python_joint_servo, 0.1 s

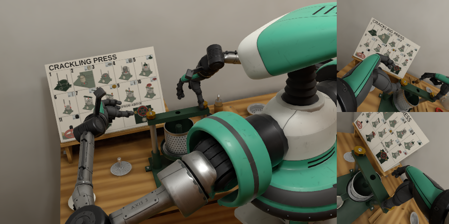R joints 76 36 -70 107 48 -82 55, 520 -49 258, 0 0 -100, 98 19 0, 89, tips 18 -8 124, 23 96 126, 7 96 126, -10 40 66, -21 39 60. L joints 23 71 -21 111 100 -30 45, 527 209 322, 15 -89 -42, -99 -17 0, 53, tips 14 -13 125, 23 -80 126, 6 -81 126, -10 -40 66, -21 -39 60. Torso joints 312. Base. Camera -428 589 977, 72 -41 -56, -54 -84 -7
right.servo_j([1.319, 0.624, -1.222, 1.869, 0.841, -1.428, 0.969])
right.gripper.move(0.089)
right.move_thumb(0.018, -0.008, 0.124)
right.move_index(0.023, 0.096, 0.126)
right.move_middle(0.007, 0.096, 0.126)
right.move_ring(-0.010, 0.040, 0.066)
right.move_little(-0.021, 0.039, 0.060)
left.servo_j([0.408, 1.234, -0.363, 1.936, 1.749, -0.518, 0.793])
left.gripper.move(0.053)
left.move_thumb(0.014, -0.013, 0.125)
left.move_index(0.023, -0.080, 0.126)
left.move_middle(0.006, -0.081, 0.126)
left.move_ring(-0.010, -0.040, 0.066)
left.move_little(-0.021, -0.039, 0.060)
torso.move(0.312)
base.move(0.000, 0.000, 0.000)

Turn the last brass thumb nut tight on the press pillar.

right.servo_j([1.322, 0.614, -1.217, 1.815, 0.844, -1.402, 0.933])
right.gripper.move(0.079)
right.move_thumb(0.018, 0.002, 0.125)
right.move_middle(0.007, 0.097, 0.126)
right.move_ring(-0.010, 0.040, 0.065)
right.move_little(-0.022, 0.039, 0.060)
left.servo_j([0.413, 1.232, -0.367, 1.936, 1.743, -0.520, 0.799])
left.move_ring(-0.010, -0.041, 0.066)
